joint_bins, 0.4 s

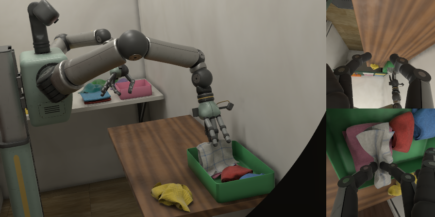R joints 122 39 -140 84 -78 12 -142, 578 -459 113, -1 -34 -94, -4 -94 34, 1, tips 0 -14 145, 23 86 142, 0 5 146, -23 78 145. L joints 121 75 -107 131 -61 32 -22, 403 190 195, 0 -57 -82, 100 -1 0, 34, tips 0 27 145, 23 -102 129, 0 -25 147, -23 -102 129. Torso joints 648. Base. Camera -3 -1859 686, 27 92 -27, 95 -30 -9

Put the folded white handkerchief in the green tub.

118 137 134 128 141 133 127 0 128 128 128 128 128 128 128 128 128 128 128 128 128 128 128 128 128 128 128 69 128 128 128 128 128 128 128 128 128 128 128 128 128 128 128 128
